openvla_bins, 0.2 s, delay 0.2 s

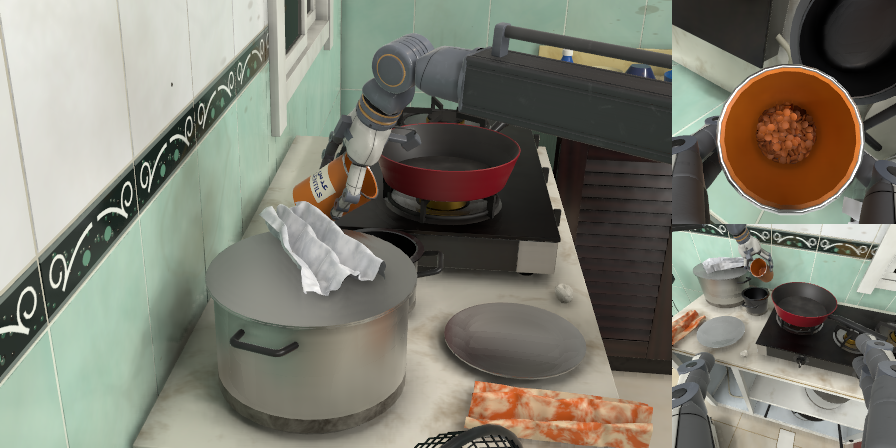R 591 -258 1331, -89 43 13, -13 -52 84, 126, tips 0 -75 146, 12 74 147, -12 74 147. L -1 -56 1252, -36 62 69, 8 76 -64, 68, tips 0 46 145, 12 -39 147, -12 -39 146. Camera 668, 0 -91 -42

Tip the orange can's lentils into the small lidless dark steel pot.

128 128 128 128 128 128 255 128 128 128 128 128 128 128 128 128 128 127 128 127 128 127 108 128 128 128 128 128 128 128 128 128
